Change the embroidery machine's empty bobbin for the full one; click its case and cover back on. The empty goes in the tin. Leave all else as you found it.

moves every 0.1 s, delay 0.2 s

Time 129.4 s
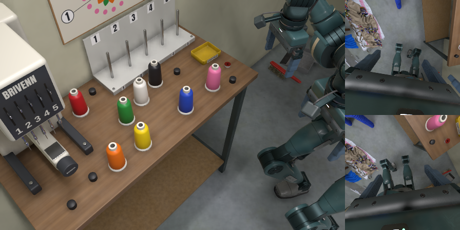C552 R574656429500600500472500596110e585615502 L578643355500600500471500596110e642605320

hold
B502501499
B506504497
B512509494
B518514491
B524519488
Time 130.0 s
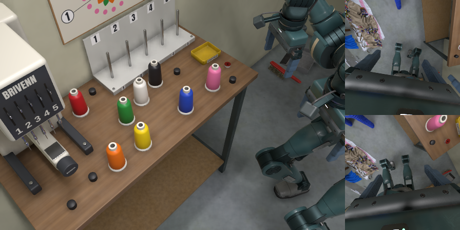C552 R573656428500600500472500596110e585615501 L577643355500600500472500596110e641605319

B529522485
B534525482
B538528480
B542531479
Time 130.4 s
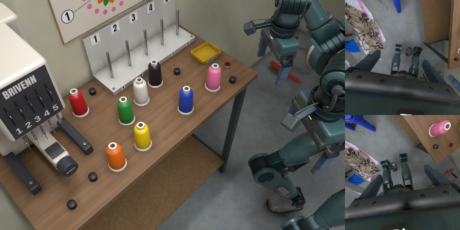C552 R565656420500600500476500597110e581615494 L566643347500600500476500597110e631605310

B545533477
B547535476
B548536475
B549536475
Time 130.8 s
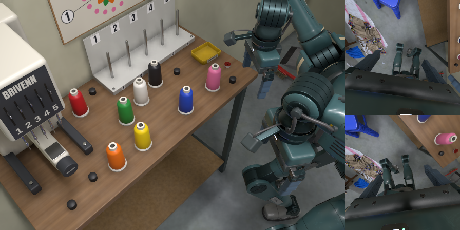C552 R551656408500600500483500598110e572615481 L547643335500600500482500598110e610605295

B549536475
B549536475
B547535476
B545533477
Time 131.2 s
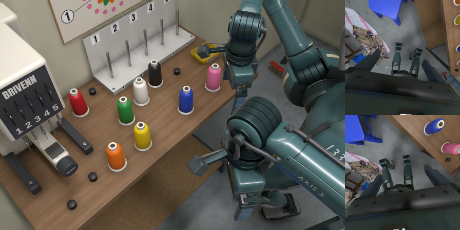C552 R535657396500600500490500600110e561615467 L525643323500600500490500599110e585605278

B542531478
B538528480
B534525482
B529522485
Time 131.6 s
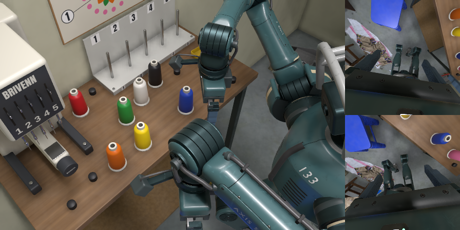C552 R519657386501600500497500600110e550615454 L504643314500600500497500600110e560605264

B524518488
B518514491
B513510493
B507505496
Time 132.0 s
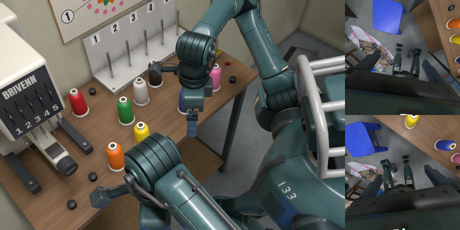C552 R508657380501600500501500600110e542615446 L491643308500600500501500600110e543605256

hold
hold
hold
hold
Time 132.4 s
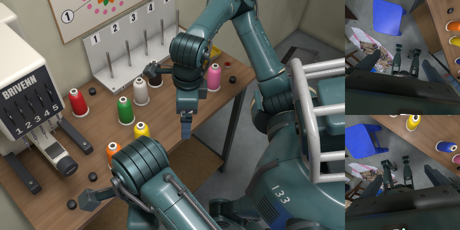C552 R506657379501600500502500600110e539615444 L488643308500600500502500600110e538605254

hold
hold
R495503498501501503500 L493504501501501503500e495505495
R488506495503503507500 L484509503503503508500e491511489
R478511489505505512500 L470518505507506515500e492514484
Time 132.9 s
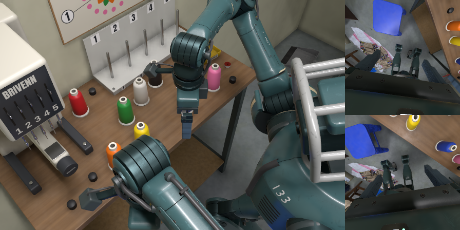C552 R506656379501600500502500600110e540615444 L488643308500600500502500600110e538605254

R468516485508507518500 L457524507510509522500e494516480
R460519482510509523500 L448527509511511526500e493519478
R456521480510510526460 L444529510512512529460e491523477
R454521480510510527460 L443530511513512530460e490526477
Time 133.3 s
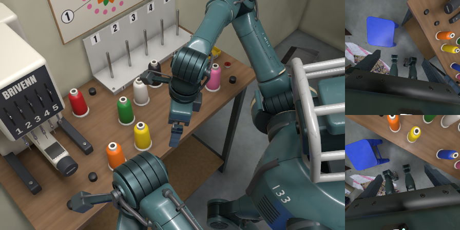C552 R497661375484598509510493599110e537612438 L476650310479597510511492599110e535610248

R454520481511510527460 L444528511513512530460e488528480
R455520482511511527500 L445527511513512529460e486529485
R456519482510510526500 L447526511512512529460e482531489
R459517483509509524500 L452524510512511528466e478539491
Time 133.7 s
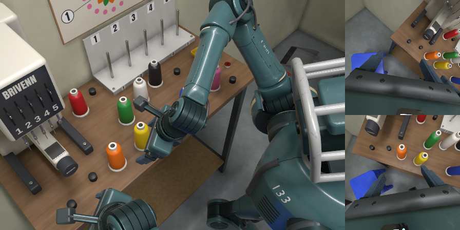C552 R478670367451582529529484594089e532606418 L451662314445577532533484593091e530621239

R462516485509509523500 L456522510511510526500e475549492
R465515487509508522500e478526450 L459520509510510523500e475559494
R466514488509508521500e471537463 L462518508510509522500e476566497
R466514489508508521500e468546469 L463518507510508522500
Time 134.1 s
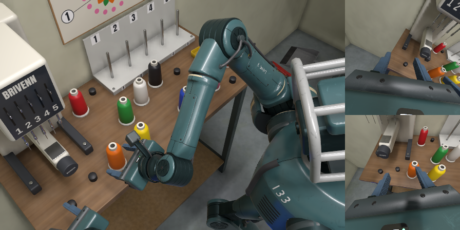C552 R460678360432555548548485586067e525609392 L430673319427543553554487583055e521637235

R465514490508508522500e472552470 L465517505509508521500
R467513492508508521500e476554473 L471515502507506517500
R470512495508507519500e481553480 L480511502505504512500
R476509499507506515500e487545486 L489505501503502507500
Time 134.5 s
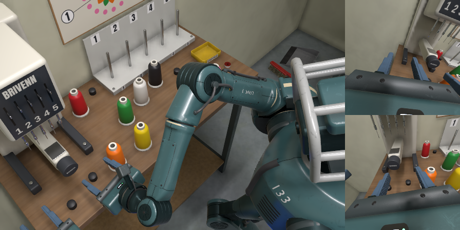C552 R445684355426525562562492578067e512627377 L414680322427512567567496574048e512666237

R484506501505504511500e492533492 L496503500
R492502502502502506500
R497501501501500502500
hold
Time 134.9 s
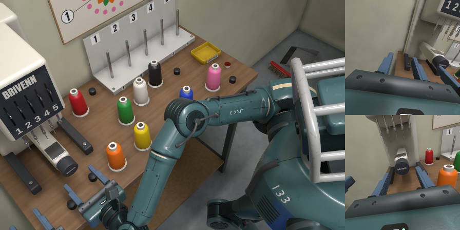C552 R435688354429502570570499571067e506647370 L409683323429500571571500571048e509677241

hold
hold
R495500505e496504507
R490501511e492508514
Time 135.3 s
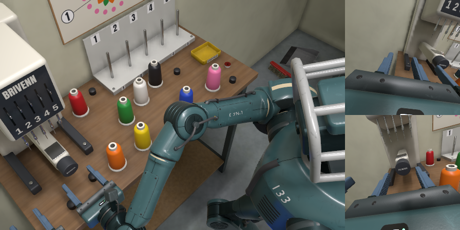C552 R434688354429500570570500571067e506648370 L409684323429500570570500571048e509677241

R485501517e489512519
R482500519e492508518
R485501516e495505512
R490500510
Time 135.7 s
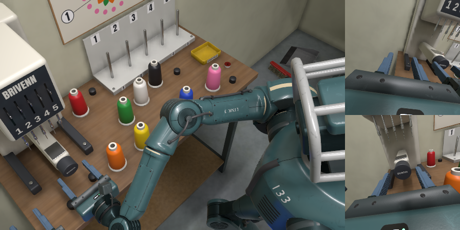C552 R428689360429500570570500571067e502652377 L409684323429500570570500571048e509677241

R495500504
hold
hold
R500500500500500500466
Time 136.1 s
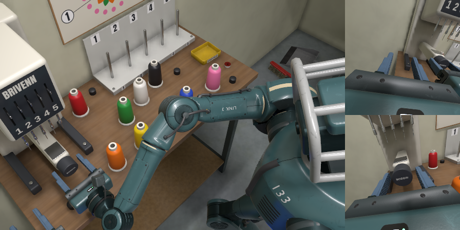C552 R426689363429500570570500571067e502652379 L409684323429500570570500571048e509677241

hold
hold
hold
hold
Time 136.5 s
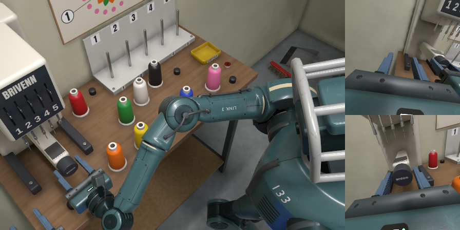C552 R426689363429500570570500571051e502652379 L409684323429500570570500571048e509677241

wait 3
R502500498
R504500496
R509500492
R515500486
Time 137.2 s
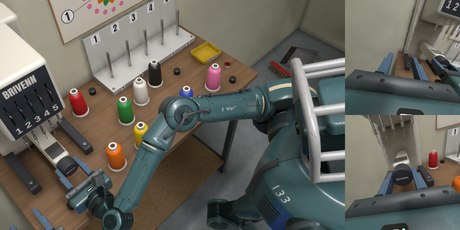C552 R425689363429500570570500571046e502652379 L409684323429500570570500571048e509677241

R524500477
R526500478498500499500
R532505486491501491500
R541508494483501482500
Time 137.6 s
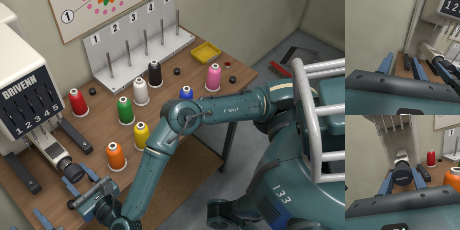C552 R432689356429500570570500571046e503652376 L409683323429500570570500571048e509677241

R546508503478500478500e499472536
R547509512477500477500e503466542
R547510521477501476500e508462548
R545511528477501475500e510470558
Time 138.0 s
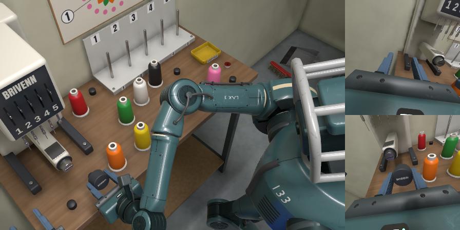C552 R452693356435541564570500572046e503640388 L409684323429500570570500571048e509677241

R542511532476501475500e510485570
R540511534476501476500
R537510536477500476500
R534510537477500476500
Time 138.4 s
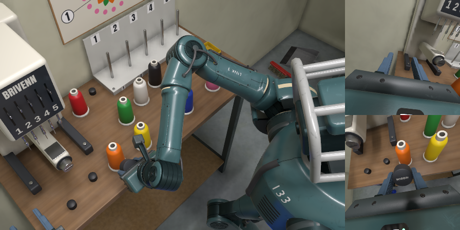C552 R469696367453576546570500571046e507632408 L409684323429500570570500571048e509677241

R531509538478501477500
R528509538479501479500
R525510543483500482500
R521511548487500487500 L501500501
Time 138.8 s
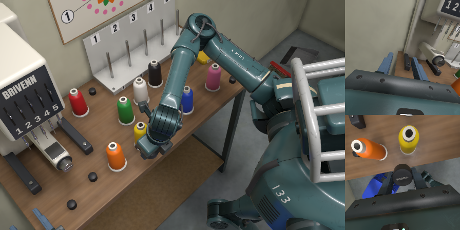C552 R483700382483597517570500571046e516639440 L409684323429500570570500571048e509677241

R515514554493500492500 L505501505
R509517557 L511502511
R501521550500500499500 L521503521
R496524538 L530505531
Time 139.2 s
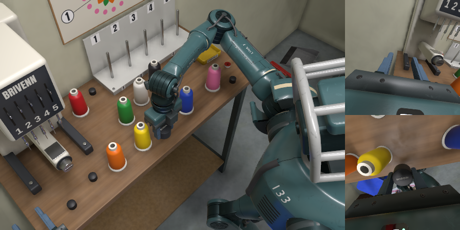C552 R492706404500600500570500571046e534651463 L410684324429500570570500571048e510678241

R495523522 L536507539
R497520510 L538507544
R498514503 L533505544e502537523
R499509501 L524504539e499527525
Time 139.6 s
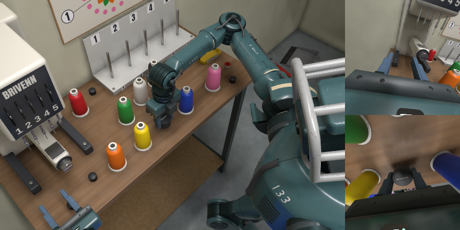C552 R491716418500600500570500571046e545659470 L426687341429501570570500571048e513696245

R499505499 L514503530e498517521
R500502499 L507503519e498509515
L502502509e498504507
Le499501502
